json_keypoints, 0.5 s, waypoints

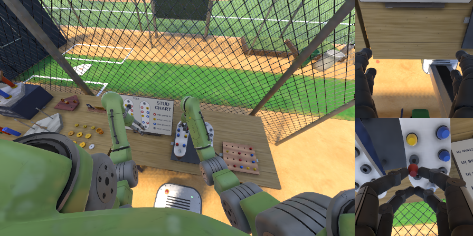R 519 13 231, 14 -3 -99, 16 99 -1, 12, tips 18 -15 146, 18 14 146, -18 7 147, -18 -5 147. L 397 353 285, 0 0 -100, 0 -100 0, 126, tips 18 74 147, 18 -74 147, -18 -74 147, -18 74 147. Base. Camera 104 15 917, 56 10 -83, 18 -98 0
{"right": {"points": [502.2, 16.5, 349.6, 516.1, -3.0, 230.9, 521.1, 28.8, 230.6], "thumb": [18.4, -14.7, 146.1], "index": [18.4, 13.6, 146.5], "middle": [-18.4, 6.5, 146.9], "ring": [-18.4, -5.4, 147.1]}, "left": {"points": [397.1, 352.4, 405.4, 396.9, 279.5, 285.3, 397.0, 425.6, 285.4], "thumb": [18.4, 74.0, 146.6], "index": [18.4, -74.1, 146.5], "middle": [-18.4, -74.1, 146.5], "ring": [-18.4, 74.1, 146.5]}, "base": [0.0, 0.0, 0.000]}

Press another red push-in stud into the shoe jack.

{"right": {"points": [501.9, 17.0, 335.9, 516.9, 4.6, 217.0, 520.0, 24.4, 217.0], "thumb": [18.5, -10.3, 144.6], "index": [19.4, 7.6, 144.5], "middle": [-18.4, -1.5, 143.7], "ring": [-18.4, 2.6, 143.8]}, "left": {"points": [396.8, 351.8, 405.6, 396.8, 278.9, 285.4, 396.9, 425.0, 285.7]}, "base": [-0.1, -0.1, 0.000]}
